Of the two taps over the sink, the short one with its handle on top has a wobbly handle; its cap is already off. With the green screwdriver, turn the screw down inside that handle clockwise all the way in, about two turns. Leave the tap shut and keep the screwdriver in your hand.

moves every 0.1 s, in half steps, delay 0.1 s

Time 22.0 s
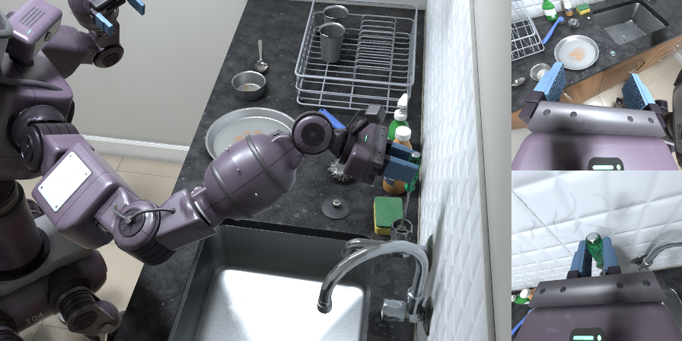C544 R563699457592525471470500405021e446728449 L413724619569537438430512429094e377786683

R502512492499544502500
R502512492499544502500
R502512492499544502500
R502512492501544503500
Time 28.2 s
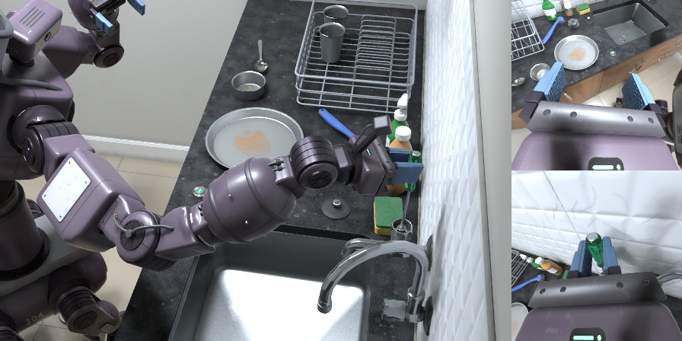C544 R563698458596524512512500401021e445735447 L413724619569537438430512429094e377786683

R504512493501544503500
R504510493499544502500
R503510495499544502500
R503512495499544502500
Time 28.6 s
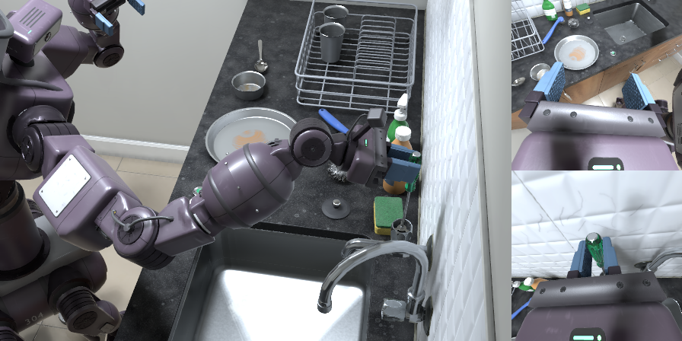C544 R563699457596524484483500401021e445731447 L413724619569537438430512429094e377786683

R503512495499544502500
R502510492501544503500
R504510493501544503500
R501512494501544503500
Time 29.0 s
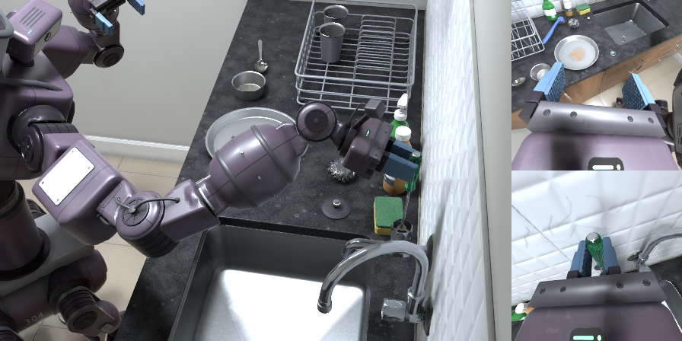C544 R563699457587525458456500410021e448724451 L413724619569537438430512429094e377786683

R501512494500544500500
R501512494499544502500
R502512492501544503500
R502512492501544503500
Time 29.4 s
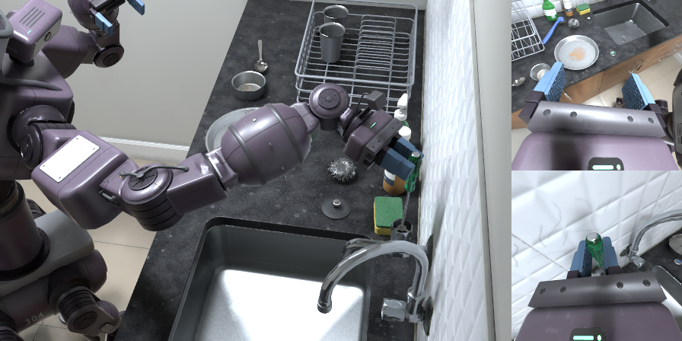C544 R563699457571524434432500426021e451712459 L413724619569537438430512429094e377786683

R499512493501544503500
R499512493499544502500
R499510493499544502500
R499510493501544503500
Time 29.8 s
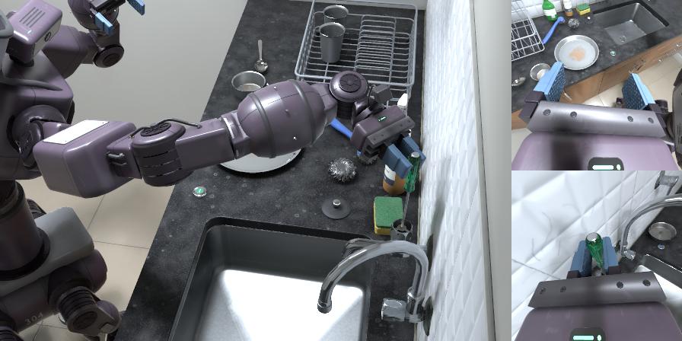C544 R563699457550524417414501449021e456700474 L413724619569537438430512429094e377786683

R499510493501536503500
hold
hold
hold
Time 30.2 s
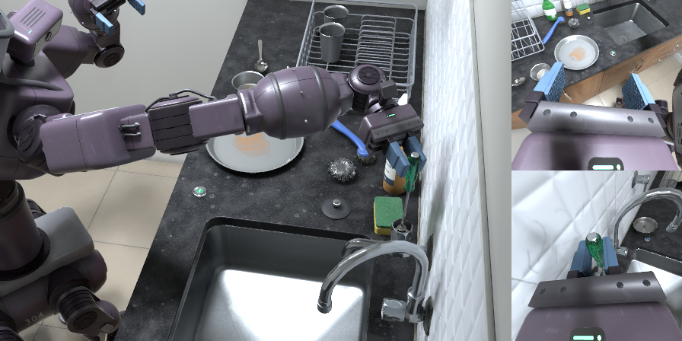C544 R563700457537525410407501462021e460698484 L413724619569537438430512429094e378786683

hold
R502500496498502504500
R501490494498500504500
R500488496499488502500
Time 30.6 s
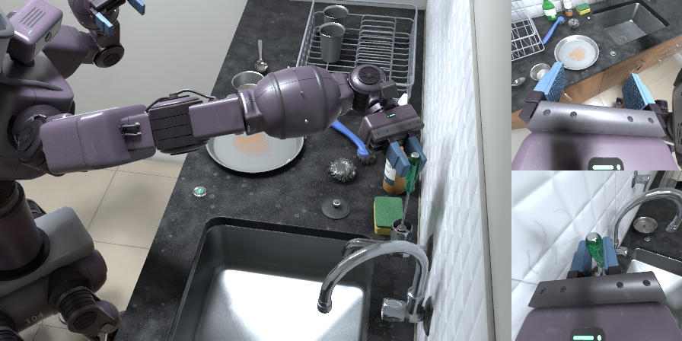C544 R563700457536525410407500462021e461698485 L414724618569537438430512429094e378786683

R498490499498472499500
R500500500498452499500e461540388
R505504503500438500500
R506504501500430500500
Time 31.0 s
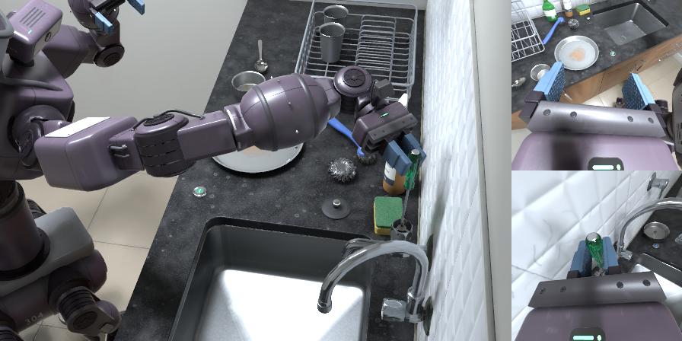C544 R563698456560525424421500438021e454704466 L414724619569537438430512429094e377786683

R507500504500420500500
R505500504500412500500e467628422
R504502502501412498500
R502500501501420498500
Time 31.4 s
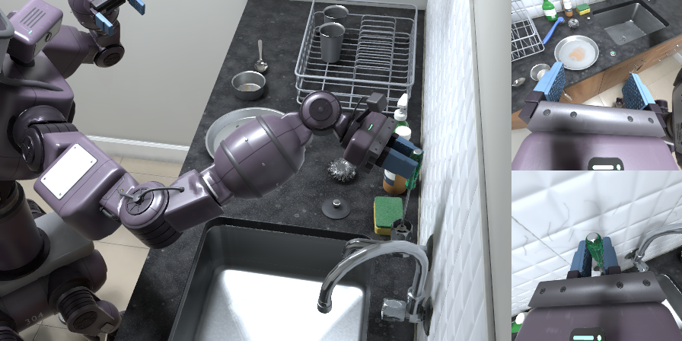C544 R563698457591525468467500406021e447727450 L414724618569537438430512429094e378786683

R501498503501426498500e492554485
R501498503500430500500
R502502501500432500500
R501502503500434500500
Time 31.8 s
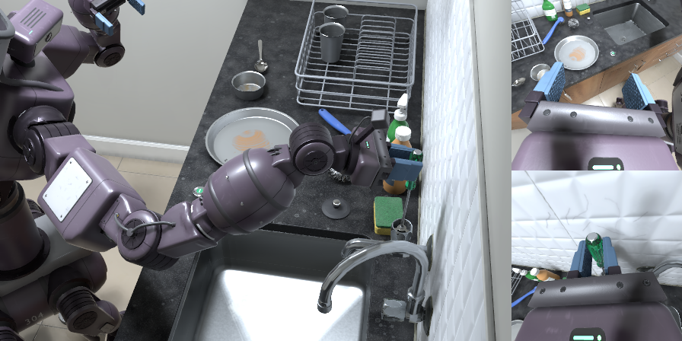C544 R563697457596525514515500401021e447735448 L414724618569537438430512429094e378786683

R497500505501440498500
R499500506499452497500
R500500504499470497500
hold
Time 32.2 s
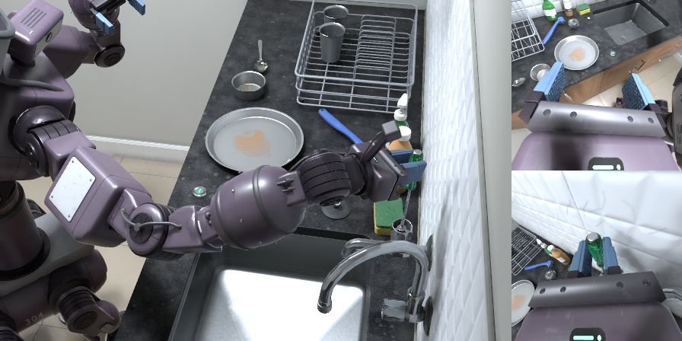C544 R563697457587524544546500411021e451732452 L414724618569537438430512429094e378786683

hold
hold
hold
R499504502
R497508501
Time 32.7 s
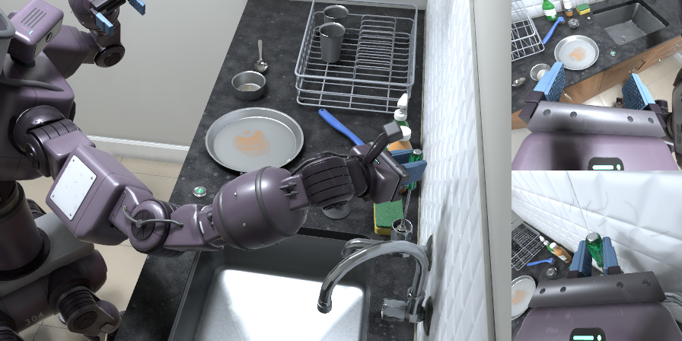C544 R563697457586524545547500411021e451732452 L414724618569537438430512429094e378786683

R498512499500504500500
R500512500500508500500
R501512498499512502500
R503514499499518502500
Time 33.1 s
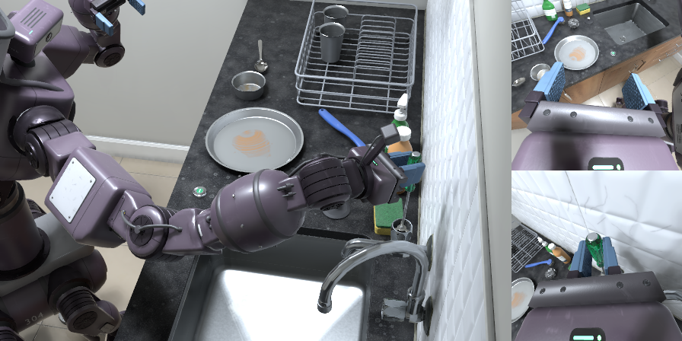C544 R563698457588523541542499409021e449735451 L413724618569537438430512429094e378786683

R504514497501530503500
R504512495501538503500
R504514495500542504500
R504512495500544504500
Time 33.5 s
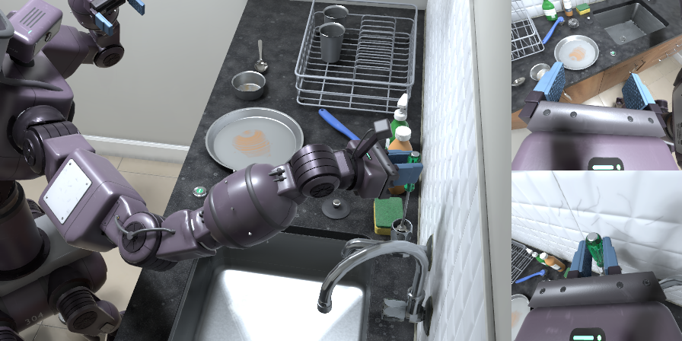C544 R563698458595523521521500402021e446736447 L413724619569537438430512429094e378786683

R504512493500544504500
R504512493501544503500
R504512493501544503500
R503512495499544502500
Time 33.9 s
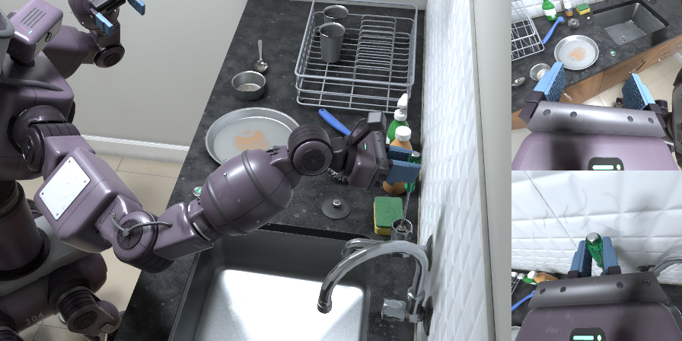C544 R563699457597523493493500400021e445734447 L413724619569537438430512429094e378786683

R503512495498544504500
R503510495500544504500
R504512493501544503500
R501512494501544503500
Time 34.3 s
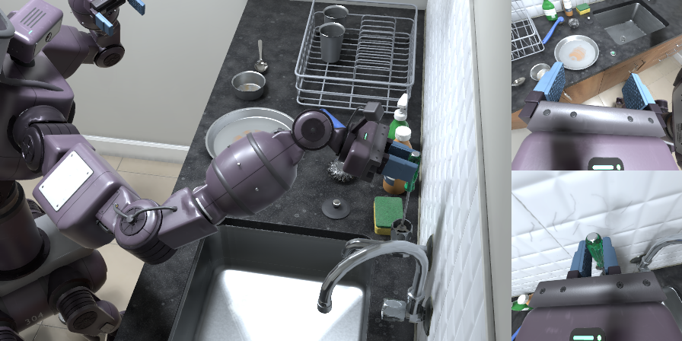C544 R563699457591523466465500406021e447728449 L413724619569537438430512429094e378786683

R503512495499544502500
R503512495501544503500
R503512495501544503500
R501512494501544503500
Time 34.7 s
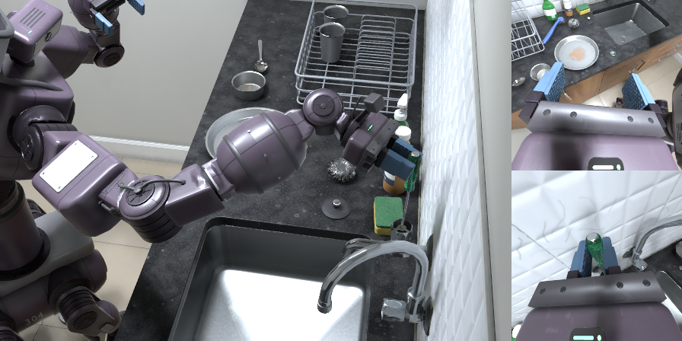C544 R563699457578523441440500420021e450717455 L413724619569537438430512429094e378786683

R501512494501544503500
R501512494501544503500
R501512494501544503500
R499512493501544503500
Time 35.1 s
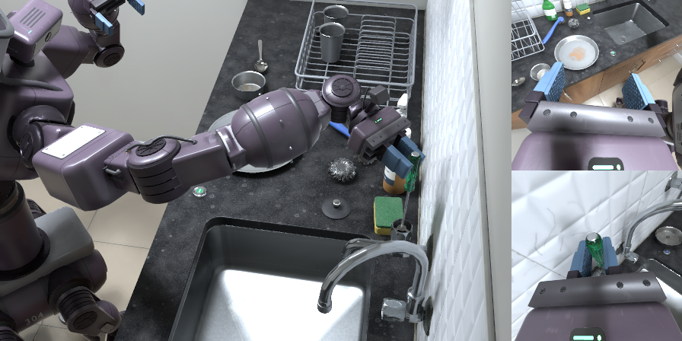C544 R563699457555523420417500444021e454703468 L413724619569537438430512429094e378786683

R499512493501544503500
R499510493501540503500
R501510494499526502500
hold
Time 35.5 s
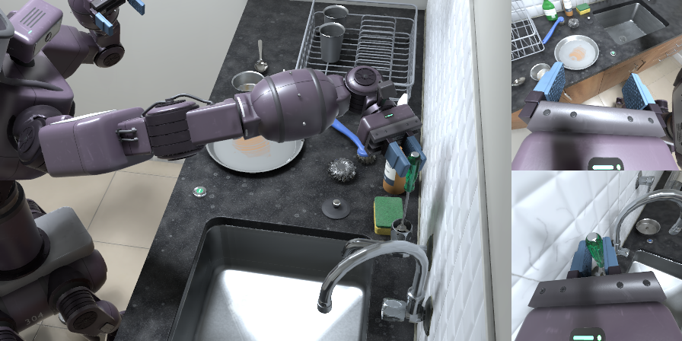C544 R563700458537523410408500462021e461698484 L414724619569537438430512429094e378786683

hold
hold
R501500494
R501490494501498503500
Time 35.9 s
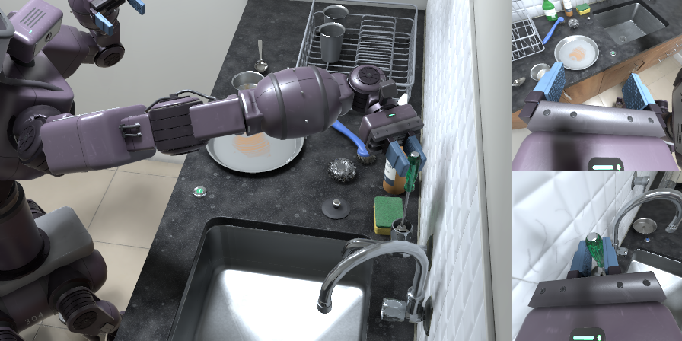C544 R563700457537524410407501463021e461698484 L413724619569537438430512429094e378786683

R500488496499488502500
R499490497498472499500
R502500501500452500500e462540390
R506504501502438501500
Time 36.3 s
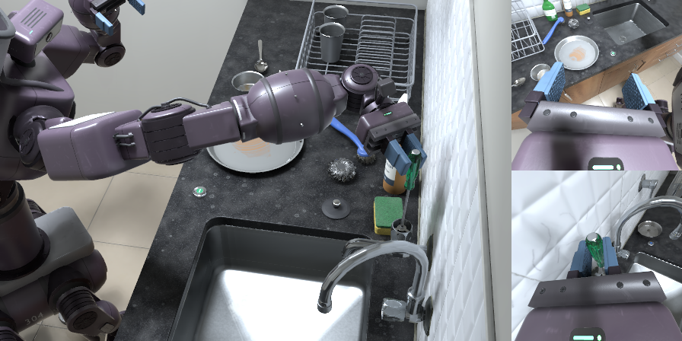C544 R563698457551524418415500447021e456700473 L413724618569537438430512429094e378786683

R504502500500430500500
R505500504500420500500
R505502504500412500500
R504502500501414498500
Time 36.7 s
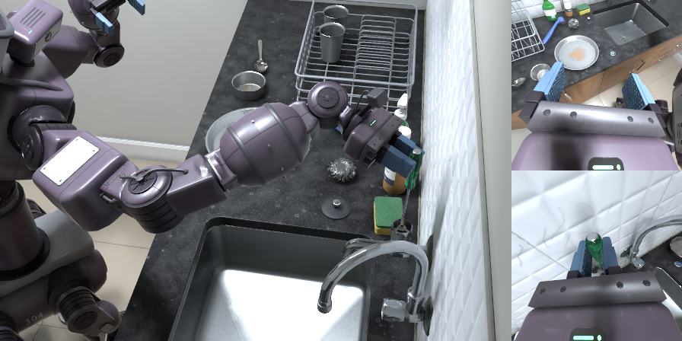C544 R563697457589525462460500408021e449722452 L414724618569537438430512429094e378786683

R502500501501420498500
R501498503501426498500
R501500503500430500500
R501502503500432500500
